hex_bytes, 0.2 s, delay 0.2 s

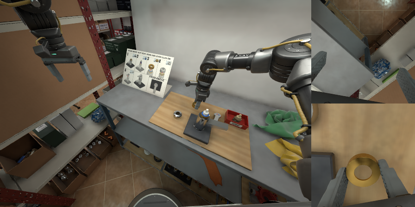R 263 473 480, 0 100 0, 22 0 97, 48. L -346 233 396, 0 100 0, -100 0 -4, 110. Base. Camera 541, 0 70 72, 100 0 0

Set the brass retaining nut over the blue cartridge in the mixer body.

8286F45E07FC80549EAB5800800800800800800000800800800
